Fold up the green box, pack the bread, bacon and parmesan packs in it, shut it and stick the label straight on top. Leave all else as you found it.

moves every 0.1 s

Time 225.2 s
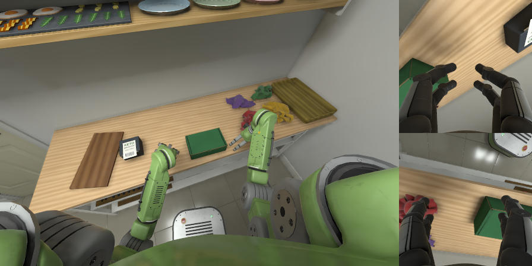C556 R569670352494598517416504446126t518426647i518574647m482574647r482426647e555633270 L457667335481580557413460527034t518525647i518475647m482475646r482525647e449644229

R542494507497494496500 L487500505505512516500
R542494507496494496500 L487501505505511516500
R541494506496494496500 L487502505505511516500
R532495505497495497500 L487501505505511516500
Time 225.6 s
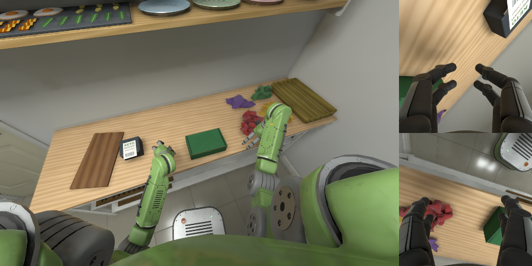C556 R586668355497599511421505439126t518426647i518574647m482574647r482426647e561628279 L452668337474570566430439537034t518525647i518475647m482475646r482525647e448645224

R516497502499498498500 L486501505505511516500
L486501505505511516500
R499499498 L486502504505511516500
L486502505505511516500
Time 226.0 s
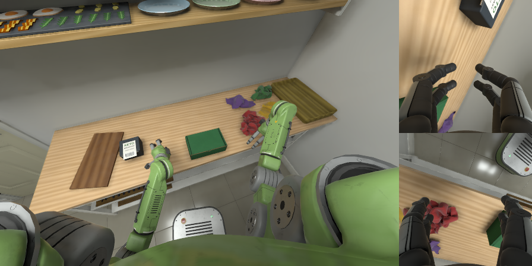C556 R591668356498599510422505437126t518426647i518574647m482574647r482426647e562626281 L446668340471560575452423543034t518525647i518475647m482475646r482525647e447644219

L485502505505511516500
L486502506505511517500
L486502505505511516500
L489501504504509513500
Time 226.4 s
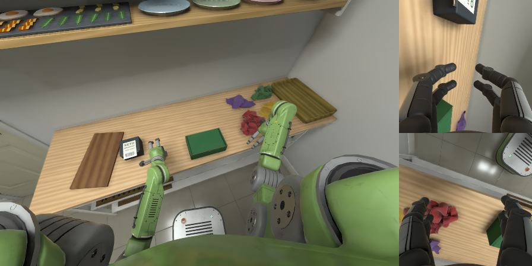C556 R591668356499599510422505437126t518426647i518574647m482574647r482426647e563626281 L440669343471547583479412543034t518525647i518475647m482475646r482525647e449644215

hold
hold
hold
hold
L499499499
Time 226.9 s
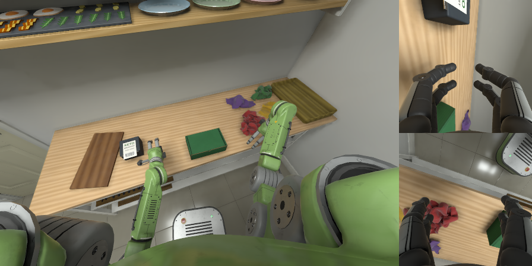C556 R591668356499599510422506437126t518426647i518574647m482574647r482426647e563626281 L439669344471544585486410542034t518525647i518475647m482475646r482525647e449643214

R499499498 L499498499
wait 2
R499499499
hold
B499501501
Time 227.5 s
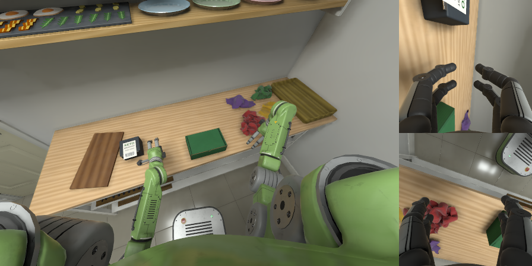C556 R590668356499599510422506437126t518426647i518574647m482574647r482426647e562627281 L439669344471544585485410542034t518525647i518475647m482475646r482525647e449643214

B496508509
B489522522
B482535535
B478541542
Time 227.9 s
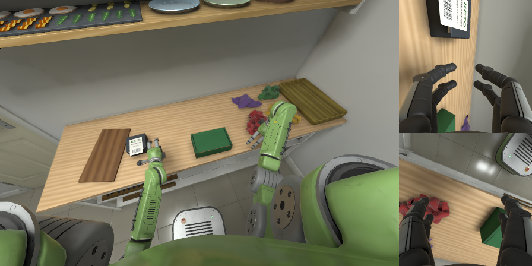C556 R588669354498599510422504437126t518426647i518574647m482574647r482426647e558626278 L437669343471545585486410542034t518525647i518475647m482475646r482525647e445643211

B480539540
B486529529
B493514514
hold
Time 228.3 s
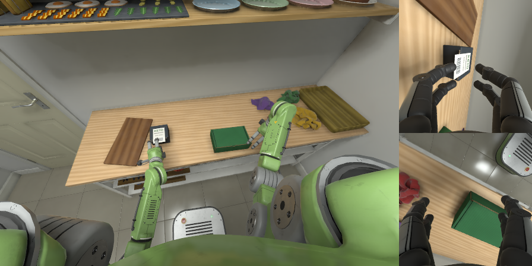C556 R593666357500599511422507437126t518426647i518574647m482574647r482426647e568627284 L442669345472544585484410542034t518525647i518475647m482475646r482525647e455643217

hold
hold
L497501499500500500500
hold
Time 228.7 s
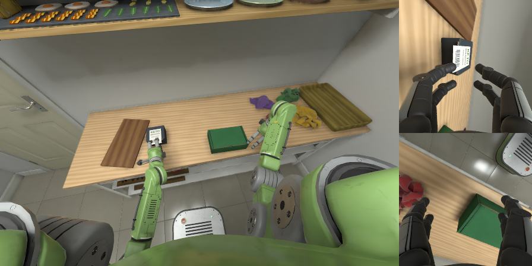C556 R589669355498599510422505437126t518426647i518574647m482574647r482426647e559626279 L438669343471545585486410542034t518525647i518475647m482475646r482525647e446643212

hold
L497499497
hold
hold
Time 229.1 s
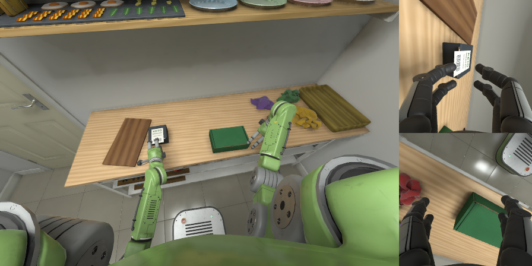C556 R591667356499599511422506437126t518426647i518574647m482574647r482426647e564627282 L440669344472544585485410542034t518525647i518475647m482475646r482525647e451643215

hold
Rt500506500i500495500m500495500r500506500e500504501 L500512505501500501500t500495500i500505500m500504500r500495500e501509503
Rt500511500i500489500m500489500r500511500 L497524509503501501500
Rt500511500i500489500m500489500r500512500 L496530511504501501500t500495500i500505500m500504500r500494500
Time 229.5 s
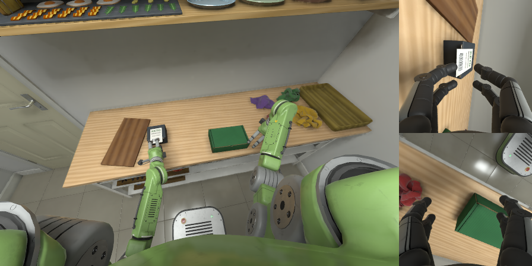C556 R590666356498599510422505437120t518432647i518568647m482568647r482432647e562626281 L438672346471543586487410541027t518521647i518478647m482477646r482522647e449644215

Rt500509499i500490499m500490499r500511499 L496527512504501501500t500495500i500506500m500504500r500494500
Rt500506499i500490499m500490499r500511499 L496521514503501501500t500496500m500504500r500496500
Rt500506500i500489500m500490500r500512500 L496512515m500504500
Rt500506500i500488500m500489500r500513500 L496506516501501501500t500497499i500505498m500504499r500495498
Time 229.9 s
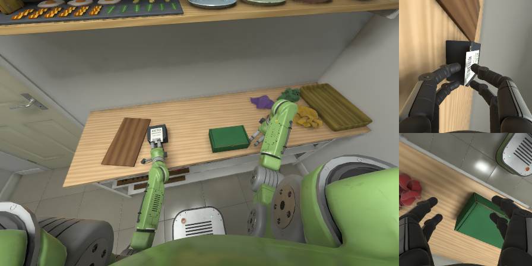C556 R590666356499599510422506437096t518442646i518554646m482555647r482447646e563626281 L437681352472539588489408537017t518516646i518484647m482482646r482516647e451646221

Rt500507500i500488500m500488500r500513500 L495503515t500499500i500501500m500502500r500499500
Rt500508500i500488500m500489500r500512500 L496501509501500500500i500499500
Rt500508500i500488500m500488500r500512500 Lt500501501r500502501
Rt500509500i500488500m500488500r500512500 L499499499i500499500
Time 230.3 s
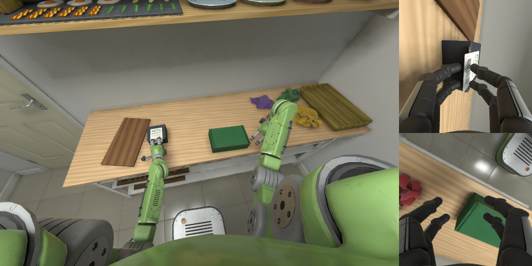C556 R590666356499599510422505437073t518452647i518540647m482542647r482462646e562626281 L436682357472538588489407536015t518516647i518484646m482484646r482515647e451647225

Rt500509500i500488500m500488500r500512500
Rt500509500i500488500m500488500r500512500
Rt500511500i500488500m500488500r500510500
Rt500512500i500495500m500495500r500505500
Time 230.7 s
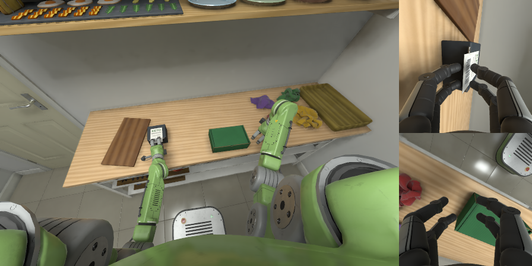C556 R590666356499599510422506437050t518462647i518528647m482529647r482474646e562626281 L436682357472538588489407536016t518516647i518484646m482484646r482516647e451647225

R499499499t500512500i500495500m500494500r500503500
Rt500506500i500498500m500498500r500501500
Rt500508498i500485496m500484496r500514496
Rt500502500i500499500m500499500r500501500
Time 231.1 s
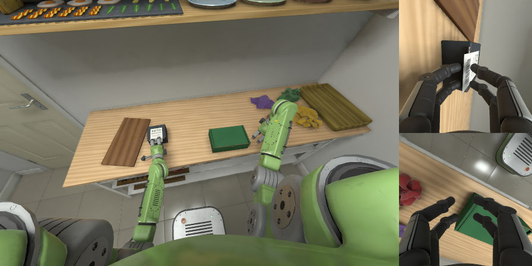C556 R590666356499599510422506437029t518475646i518520646m482520646r482480646e562626281 L436682357472538588489407536016t518516647i518484646m482484646r482516647e451647225

Rt500504499i500495498m500494498r500505499
Rt500502501i500506502m500506502r500494502 Lt500494500i500505500m500504500r500495500
Rm500504501
Lt500494499m500504500r500494499
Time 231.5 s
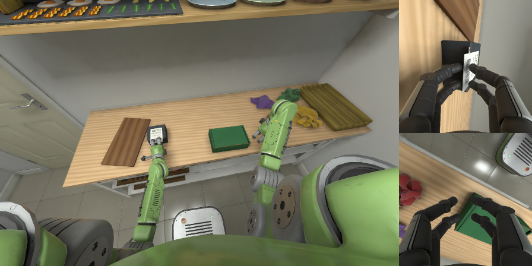C556 R590666356499599510422506437025t518479646i518519646m482520646r482481646e562626281 L436682357472538588489407536009t518512647i518487647m482486646r482513647e451647225

R499499499 Lt500494500i500505500m500505500r500494500
Ri500501500 Lt500495500i500505500r500495500
Lt500495500i500505500m500505500r500495500
Lt500500499i500505500m500505500r500496500
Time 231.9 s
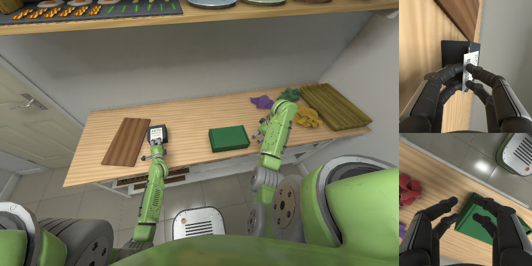C556 R590666356499599510422506437026t518479647i518521647m482521647r482479647e562626281 L436682357472538588489407536000t518507647i518491647m482491647r482508647e451647225

L499500499i500500499m500505500r500499499
Lt500496498i500504498m500503498r500495498
Lt500491497i500508496m500507496r500490495
Lt500488495i500513494m500511494r500485493
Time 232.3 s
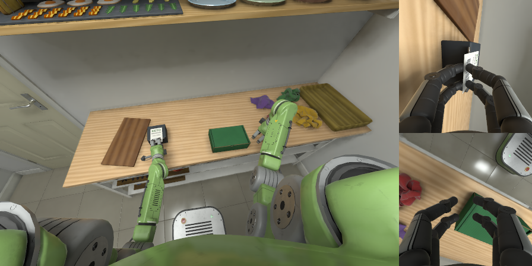C556 R590666356499599510422505437026t518479647i518521647m482521647r482479647e562626281 L436682357472537588489407536000t518506646i518492646m482492646r482507647e451647225

Li500514494m500512494
Lt500491496
R498498498 L498498498
R496497497 L497494497
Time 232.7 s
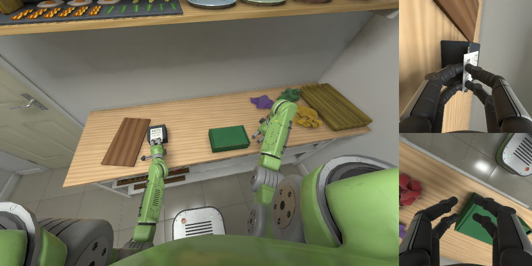C556 R590666356499599510422505437026t518479647i518521647m482521647r482479647e562626281 L436681357472537588489407536000t518505646i518493646m482493646r482506646e451647225

L497491498
L497488499
L497482500
L497475501
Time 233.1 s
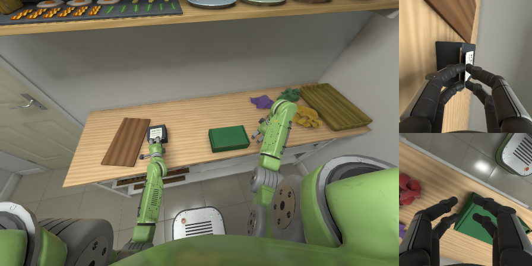C556 R589665355499599510422506437026t518479647i518521647m482521647r482479647e562626280 L435676357472538588489407536000t518505646i518494646m482493645r482505646e451646224

L498471502
L499471502
R500500499 L500472501
L500474501
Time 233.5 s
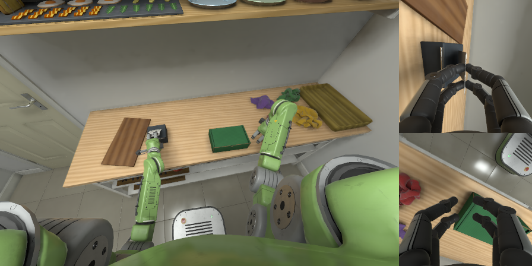C556 R589665355499599510422506437026t518479647i518521647m482521647r482479647e562626280 L434665358472538588489407536000t518505646i518494646m482493645r482505646e452646225

L500482500
L499493499
hold
hold
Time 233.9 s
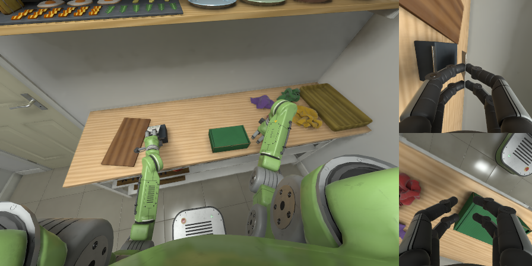C556 R589665355499599510422506437026t518479647i518521647m482521647r482479647e562626280 L434660358472538588489407536000t518505646i518494646m482493645r482505646e452645226

hold
B500494500
B499483500
B499470500
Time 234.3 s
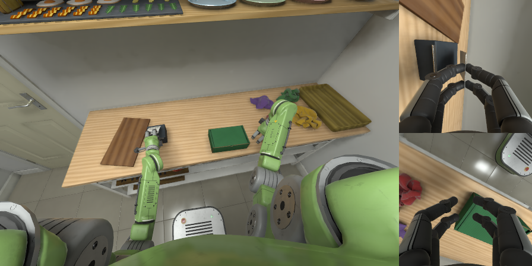C556 R590665355499599510422506437026t518479647i518521647m482521647r482479647e564626280 L435661358472538588489407536000t518505646i518494646m482493645r482505646e454645226

B499459500
B499451499
B499445499
B499442499
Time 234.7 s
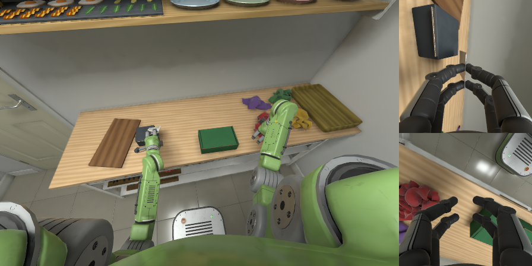C556 R590665355499599510422506437026t518479647i518521647m482521647r482479647e562626281 L435660358472538588489407536000t518505646i518494646m482493645r482505646e452645226

B499444500
B499448500
B499455500
B499464500
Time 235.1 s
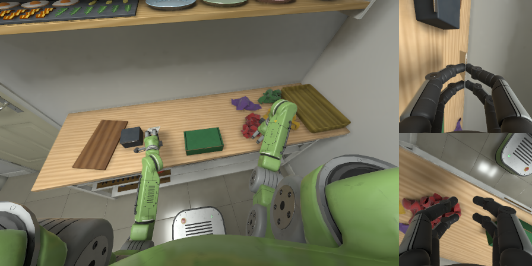C556 R589666355498599510422505437026t518479647i518521647m482521647r482479647e561626280 L434660358472538588489407536000t518505646i518494646m482493645r482505646e450645226

B499475499
B500487499
hold
hold
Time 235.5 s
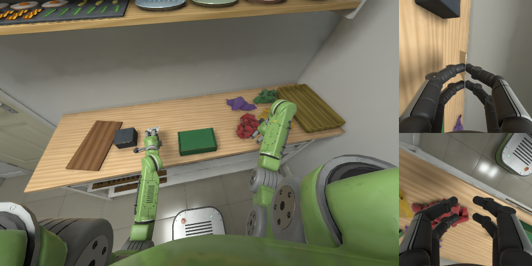C556 R588666355498599510422505437026t518479647i518521647m482521647r482479647e560626280 L433660358472537588489407536000t518505646i518494646m482493645r482505646e450645226

hold
hold
hold
hold
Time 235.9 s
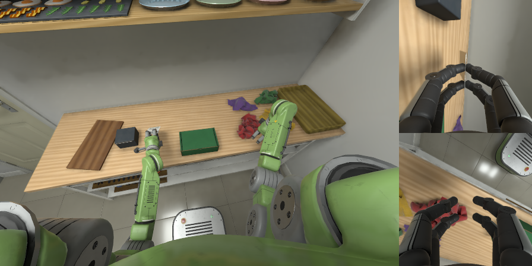C556 R590665355499599510422506437026t518479647i518521647m482521647r482479647e563626280 L435661358472538588489407536000t518505646i518494646m482493645r482505646e453645226

hold
hold
hold
R485499506500493499500 L518500498
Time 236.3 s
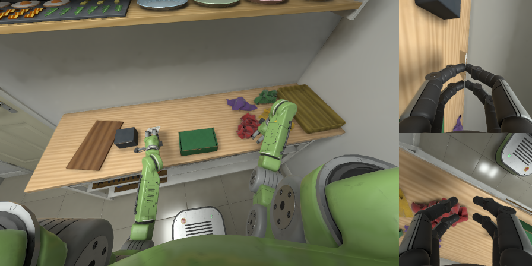C556 R589665355499599510422505437026t518479647i518521647m482521647r482479647e562626280 L434660358472538588489407536000t518505646i518494646m482493645r482505646e451645226

R472500513500486499500 L538500498501501500500
R466500517499482499500 L549499498
R467500517499481499500 L549500498501502500500
R467500517500482498500 L549500498
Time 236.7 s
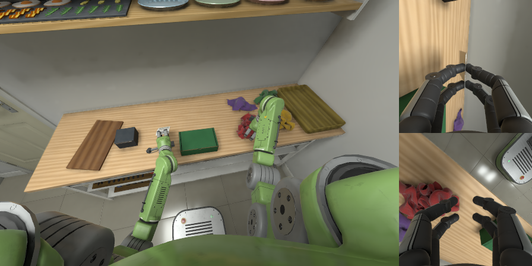C556 R577666362498600509439506421026t518479647i518521647m482521647r482479647e559624285 L452660358473536589490407535000t518505646i518494646m482493645r482505646e449646228

R466500516500482498500 L548501498500502500500
R465500516499482499500 L549499498501502500500m500510496
R466499516499482499500 L548500497
R467500516500482499500 L548500497501502499500
